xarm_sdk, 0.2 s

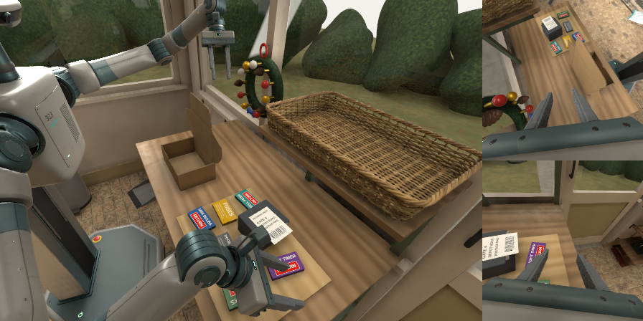R 656 -583 118, 71 -7 -70, -9 -100 0, 72. L 680 159 358, -2 -42 -91, -100 5 -1, 50. Base. Camera 468 -758 642, 26 75 -61, 95 -30 3
right.set_servo_cartesian([655.9, -582.7, 117.6, 179.7, -45.6, -5.2])
right.set_gripper_position(478)
left.set_servo_cartesian([680.1, 159.1, 357.7, -179.6, -24.9, -93.3])
left.set_gripper_position(332)
base.move(0.0, 0.0, 0.0)

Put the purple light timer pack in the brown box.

right.set_servo_cartesian([657.1, -582.0, 117.4, 179.7, -45.6, -5.2])
left.set_servo_cartesian([681.5, 160.1, 356.8, -179.6, -25.0, -93.3])
base.move(-7.0, -5.0, 0.7)
